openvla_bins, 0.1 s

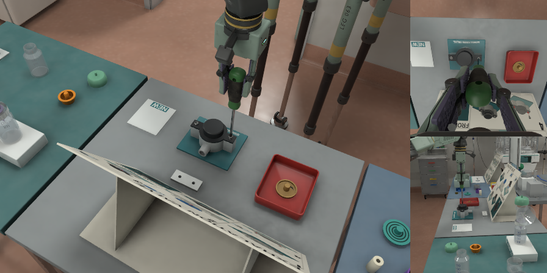R 63 -105 753, -1 62 78, 89 36 -28, 31. Camera 734, 2 -63 -77

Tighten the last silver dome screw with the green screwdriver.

128 128 128 127 156 164 45
